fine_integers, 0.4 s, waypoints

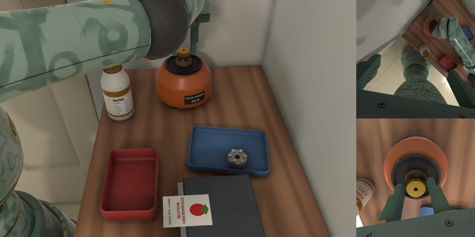R 566 10 943, 0 0 -100, 94 -34 0, 38. L 484 134 1420, 7 0 -100, 0 -100 0, 110. Camera 205 -538 1339, 38 61 -69, 84 -54 -1
56583,952,94320,25668,18105,-54,3774,48390,13436,142026,31379,-7,1086,11000

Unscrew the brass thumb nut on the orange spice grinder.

56556,925,94361,28082,14099,-89,3774,48353,13413,142016,31432,-14,900,11000
